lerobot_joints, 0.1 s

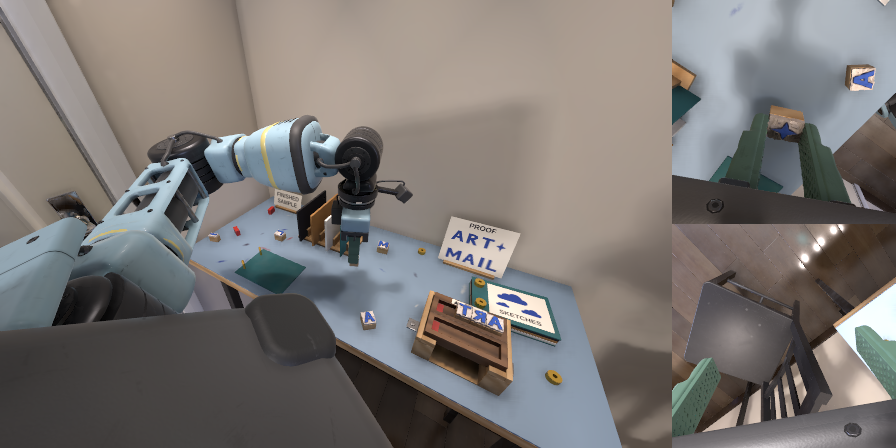R joints 158 43 -89 109 -53 106 -108, 388 -190 324, 0 0 -100, 0 100 0, 110. L joints 135 76 -96 122 -82 97 7, 408 371 121, 0 1 -100, -63 -78 -1, 26. Torso joints 374. Base. Head 57 35. Camera 174 74 453, 44 69 -57, 84 -54 0
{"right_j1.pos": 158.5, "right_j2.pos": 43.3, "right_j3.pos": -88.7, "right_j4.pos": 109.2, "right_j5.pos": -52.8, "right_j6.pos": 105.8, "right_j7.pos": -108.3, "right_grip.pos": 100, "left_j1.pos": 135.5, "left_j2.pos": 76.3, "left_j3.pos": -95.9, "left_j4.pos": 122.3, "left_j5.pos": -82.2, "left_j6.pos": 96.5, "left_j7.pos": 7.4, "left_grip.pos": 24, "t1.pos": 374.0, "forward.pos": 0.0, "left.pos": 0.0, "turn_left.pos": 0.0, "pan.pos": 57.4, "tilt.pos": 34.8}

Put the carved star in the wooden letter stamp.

{"right_j1.pos": 158.3, "right_j2.pos": 43.4, "right_j3.pos": -88.8, "right_j4.pos": 109.3, "right_j5.pos": -52.9, "right_j6.pos": 105.7, "right_j7.pos": -108.4, "right_grip.pos": 100, "left_j1.pos": 135.5, "left_j2.pos": 67.6, "left_j3.pos": -97.1, "left_j4.pos": 120.0, "left_j5.pos": -81.3, "left_j6.pos": 93.4, "left_j7.pos": 7.4, "left_grip.pos": 20, "t1.pos": 375.0, "forward.pos": -0.2, "left.pos": 0.1, "turn_left.pos": 0.0, "pan.pos": 57.3, "tilt.pos": 34.9}
